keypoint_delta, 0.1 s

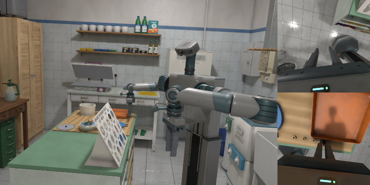R -54 605 2113, 0 100 0, 6 0 100, 10. L 167 439 989, 0 100 0, -29 0 96, 44. Base. Camera 640, 1 18 98, 100 -5 0

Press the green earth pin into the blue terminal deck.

R497472496500501511499501491
